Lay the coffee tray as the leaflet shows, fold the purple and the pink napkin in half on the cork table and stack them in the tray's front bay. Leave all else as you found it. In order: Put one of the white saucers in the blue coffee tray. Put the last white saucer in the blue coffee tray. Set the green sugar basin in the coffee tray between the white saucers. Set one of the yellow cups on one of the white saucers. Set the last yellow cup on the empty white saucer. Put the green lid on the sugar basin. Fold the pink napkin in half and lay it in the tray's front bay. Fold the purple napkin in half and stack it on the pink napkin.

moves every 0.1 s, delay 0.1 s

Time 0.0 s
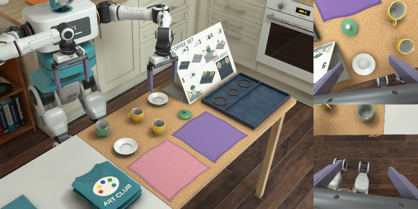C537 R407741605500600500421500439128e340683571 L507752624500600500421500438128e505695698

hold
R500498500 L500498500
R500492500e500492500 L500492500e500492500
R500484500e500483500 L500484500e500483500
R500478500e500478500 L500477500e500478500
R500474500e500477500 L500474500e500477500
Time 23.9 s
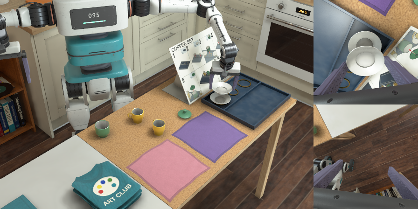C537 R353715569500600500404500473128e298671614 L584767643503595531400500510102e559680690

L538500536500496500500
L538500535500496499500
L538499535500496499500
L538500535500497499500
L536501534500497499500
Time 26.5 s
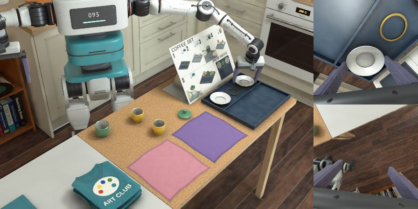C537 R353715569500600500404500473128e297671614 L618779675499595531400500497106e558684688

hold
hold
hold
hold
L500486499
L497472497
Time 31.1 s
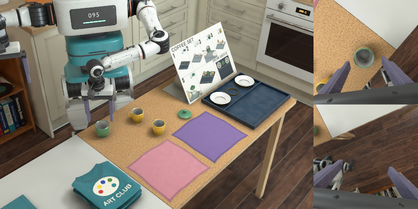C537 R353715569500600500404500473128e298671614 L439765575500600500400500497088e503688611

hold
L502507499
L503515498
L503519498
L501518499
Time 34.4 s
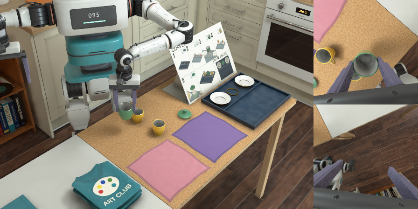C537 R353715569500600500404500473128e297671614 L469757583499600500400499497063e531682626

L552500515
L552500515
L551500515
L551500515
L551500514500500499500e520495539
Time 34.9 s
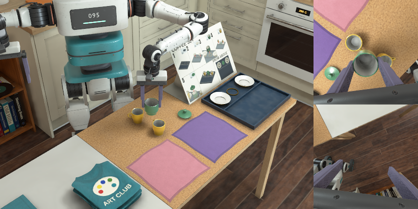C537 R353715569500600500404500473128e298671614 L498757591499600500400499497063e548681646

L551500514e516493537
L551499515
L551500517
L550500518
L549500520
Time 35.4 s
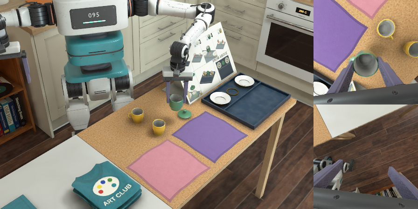C537 R353715569500600500404500473128e297671614 L526757600500600500400500497063e557679668

L548500522
L547499525
L546499527
L544500529
L543500532
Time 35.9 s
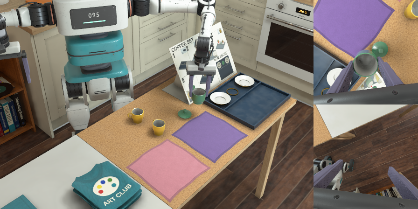C537 R353715569500600500404500473128e297671614 L552757613500600500400500497063e559678687

L541500533
L540500535
L540500536
L539499536
L539499535
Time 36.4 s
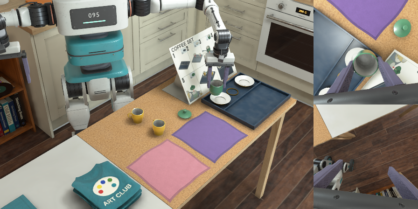C537 R353715569500600500404500473128e297671614 L575757632500600500400500497063e557677704

L539500535
Re499500500 L539504535e496502513
L536508533
L525515523
L514519513
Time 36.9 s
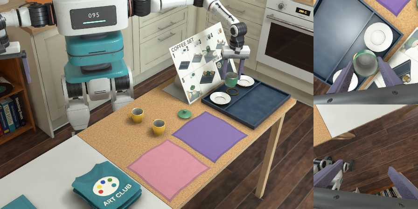C537 R353715569500600500404500473128e297671614 L596759651499600499400499497063e554676712

L506513504
hold
hold
hold
hold
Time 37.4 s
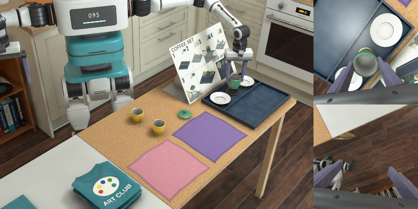C537 R353715569500600500404500473128e297671614 L600764655500600500400500497063e554677711

hold
L499500499
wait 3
L500509500
L500517501
L500517501
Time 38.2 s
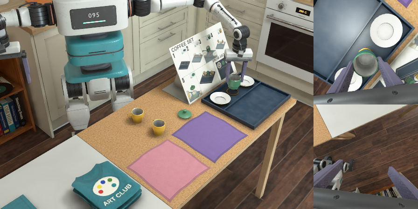C537 R353715569500600500404500473128e298671614 L599766654500600500400500497063e555677711

L500513501
L500511500
L500509500
L500506500
hold
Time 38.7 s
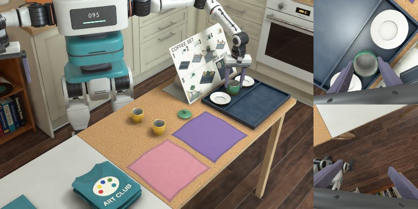C537 R353715569500600500404500473128e297671614 L599774655500600500400500497063e555677708

hold
L500500500500500500515
hold
hold
hold
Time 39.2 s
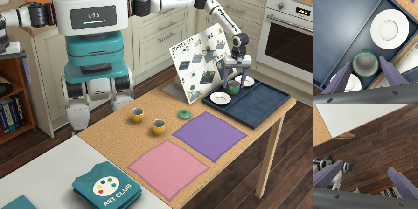C537 R353715569500600500404500473128e297671614 L599774655500600500400500497078e555677708

hold
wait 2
L498486498
L494474495
L481474486500496500500
L468480475500492500503
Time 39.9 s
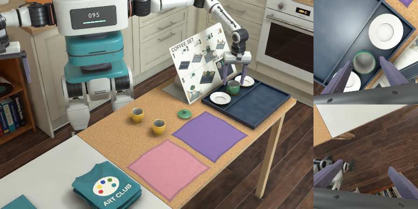C537 R353715569500600500404500473128e298671614 L597767653500600500400500496078e555677710

L461489469500490500500
L458497467500489500500
L457501466500489501500
L458501466500490501500
L458500466500490501500
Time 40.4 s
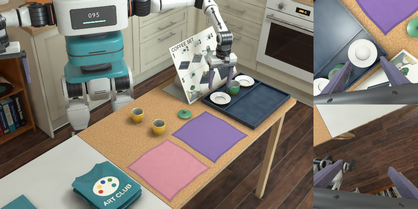C537 R353715569500600500404500473128e297671614 L575763635501600500403501477081e556677707

L457500467500490501500
L457500467500489501500
L458500466500489500500e504501467
L458500466500490500500e503500463
L457500467499490501500e500502461
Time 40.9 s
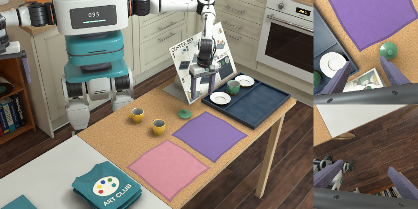C537 R353714569500600500404500473128e297670615 L552763616501600501409501458081e559679691

L457500467499489501500e498503461
L458500467499489500500e495501457
L458500466500490500500e492502455
L458500466500490501500
L458500467500490501500
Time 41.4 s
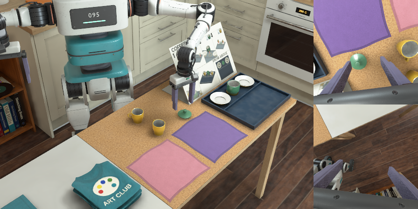C537 R353715569500600500404500473128e297671614 L529763598501600501419501441081e557680668

L458500467499490500500
L457501467499490500500
L459502468499491500500
L469504475499492501500e481502470
L480506484500493501500
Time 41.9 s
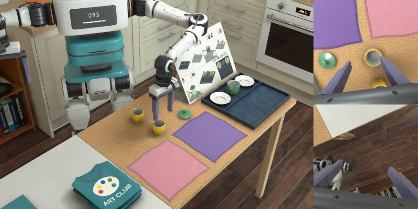C537 R353715569500600500404500473128e297671614 L506764580500600500431501427081e547683644

L491504492500496500500
L497502498499499500500
hold
hold
hold
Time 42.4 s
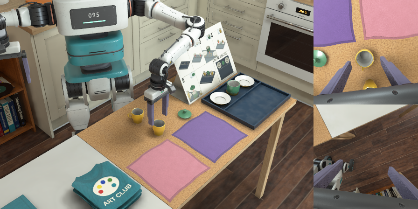C537 R353715569500600500404500473128e297671614 L502765577500600500435500424081e543683638

hold
L501500500
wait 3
L501508501
L502515502
L502518502
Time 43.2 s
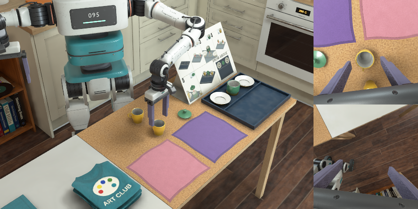C537 R353715569500600500404500473128e297671614 L503768577500600500435500424081e543684639

L501518500
L500516500
L500514500
L500508499
hold
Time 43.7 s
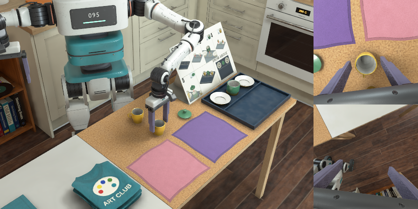C537 R353715569500600500404500473128e297671614 L503776577500600500435500424081e542688639

hold
L500500501500500500460
L500500500500500500460
L500500500500500500460
L499500500500500500460
L500500500500500500460
L500500500500500500490
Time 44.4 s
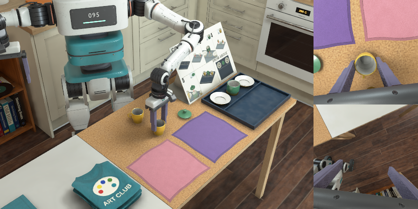C537 R353715569500600500404500473128e297671614 L503776577500600500435500424057e542689639

L500500500500500500490
L500500500500500500490
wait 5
L500486500
L501473501
L506470505500504500500
L512474509500509500500e510484511
L513482509501513500500
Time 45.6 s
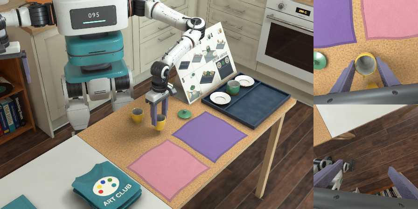C537 R353715569500600500404500473128e297671614 L505767578500600500433500426057e544685641

L513491509501516500500
L514497510500518500500
L516499511500518500500
L516500512500517500500
L516500513501517500500
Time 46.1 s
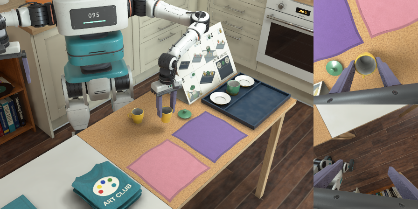C537 R353715569500600500404500473128e297671614 L512762584500600500414500449057e549681648

L517500512501518500500
L517500512500518500500
L517500512500518500500
L517500512500518499500
L516500512500518499500
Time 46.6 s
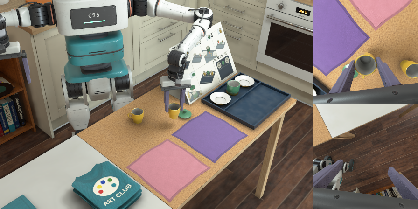C537 R353715569500600500404500473128e297671614 L522762591500600500402500481057e554681657

L516500513500518500500
L517500513501517500500e505495515
L517500512501517500500
L517499511500518500500
L517500512500518500500
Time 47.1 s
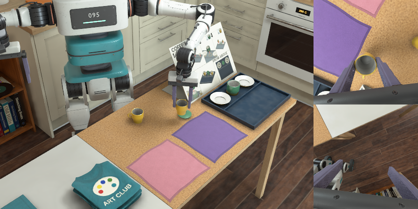C537 R353715569500600500404500473128e297671614 L531762598500600500401500515057e556679666

L517500513500518500500
L517500512500518500500
L516500512500518499500
L516500512500518499500
L517499512500518500500
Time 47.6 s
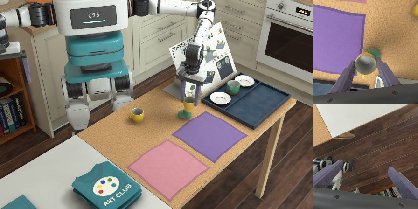C537 R353715569500600500404500473128e297671614 L540762604500600500412500548057e558679676

L517499512500517500500
L517500512500517500500
L517500512500518500500
L517500512500518500500
L517500512500518500500
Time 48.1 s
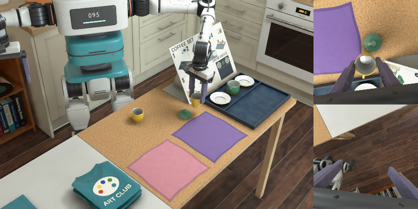C537 R353715569500600500404500473128e297671614 L549762611500600500433500574057e559679684

L516500512500518500500
L516500512500518499500
L517500512500518499500
L517500512500518500500
L517500513500518500500
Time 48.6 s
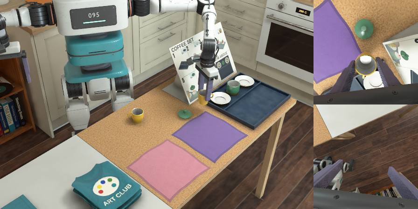C537 R353715569500600500404500473128e297671614 L558762618500600500462500593057e559678691

L516500512500518500500
L516500512501517500500
L517500512501517500500
L517500512500518499500
L517499512500518499500
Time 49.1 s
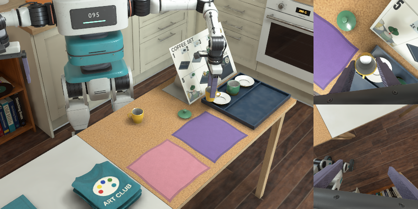C537 R353715569500600500404500473128e297671614 L567763625500600500495500600057e558678697

L517499513500518500500
L517500512500518500500
L516500512500518500500
L515500512500517500500
L513500510500514500500
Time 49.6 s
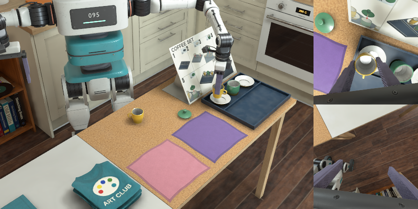C537 R353715569500600500404500473128e297671614 L577763632500600500529500596057e557677702

L510500507500510500500
L505500503500506500500
L501500501
hold
hold
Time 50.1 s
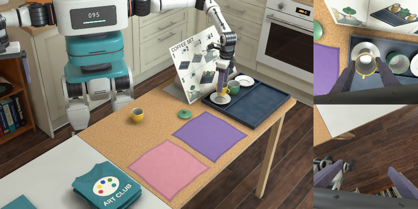C537 R353715569500600500404500473128e297671614 L581763635500600500545500589057e557677704

L500509499500499500500
L500518499500498500500
L500518500
L500513500
L499510499
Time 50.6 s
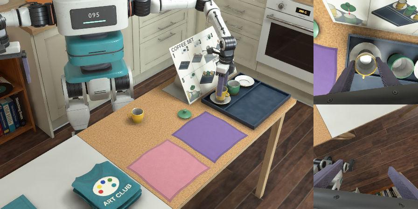C537 R353715569500600500404500473128e297671614 L581769635500600500543500590057e557678702

L499509500
L500506500
hold
hold
L500501500500500500513
hold
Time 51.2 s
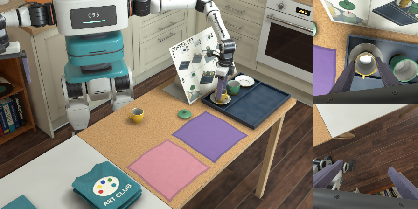C537 R353715569500600500404500473128e297671614 L581772635500600500543500590057e557678701

hold
hold
hold
hold
L498486498
L493473495
